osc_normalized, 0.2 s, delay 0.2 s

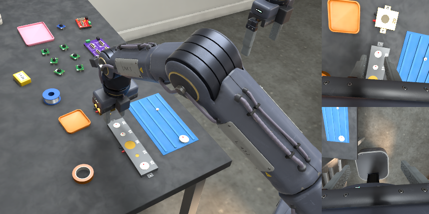R 439 -80 1073, 0 0 -100, 0 -100 0, 110. L 635 239 846, 17 -7 -98, -8 -100 5, 38. Camera 84 637 1544, 49 -52 -70, -67 -74 8

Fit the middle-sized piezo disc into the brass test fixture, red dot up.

[0.000, 0.000, 0.000, 0.000, 0.000, 0.000, -1.00, 0.007, -0.003, -0.023, 0.000, 0.000, 0.000, 0.31]
